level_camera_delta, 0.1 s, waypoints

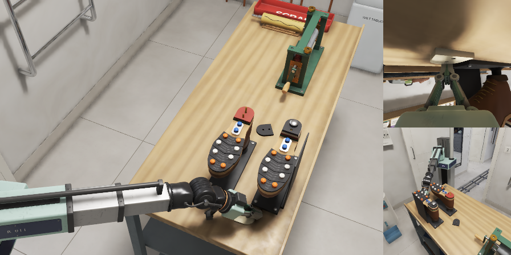R 192 1190 675, 77 64 6, -7 -1 100, 0. Base. Camera 1210, -1 75 66, 100 1 0

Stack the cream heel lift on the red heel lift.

R466500497498499500500 B500500500
